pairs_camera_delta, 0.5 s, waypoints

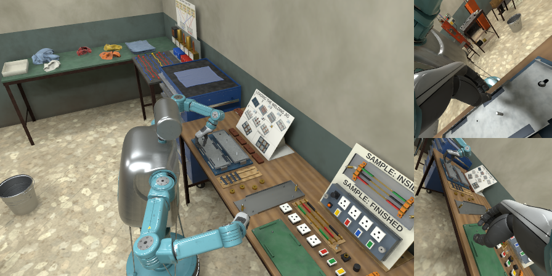R 137 367 1223, 15 65 74, 42 -72 55, 22, tips 15 29 124, 22 65 125, 4 65 125. L -32 44 1915, 4 82 57, 92 -25 29, 7, tips 15 -36 124, 21 -58 125, 4 -57 125. Base. Camera 1198, -4 -82 -57

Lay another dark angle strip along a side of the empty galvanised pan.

R: position x=+0 y=+0 z=+0 grip=+1 thumb thumb_x=+0 thumb_y=+0 thumb_z=+0 index index_x=+0 index_y=+0 index_z=+0 middle middle_x=+0 middle_y=+0 middle_z=+0 | L: position x=+14 y=-2 z=-22 rotation rx=-0.4 ry=-10.8 rz=-7.6 grip=+3 thumb thumb_x=+0 thumb_y=+1 thumb_z=+0 index index_x=+0 index_y=-2 index_z=+0 middle middle_x=+0 middle_y=-2 middle_z=+0 | base forward=+0 left=+0 turn_left=+0.0
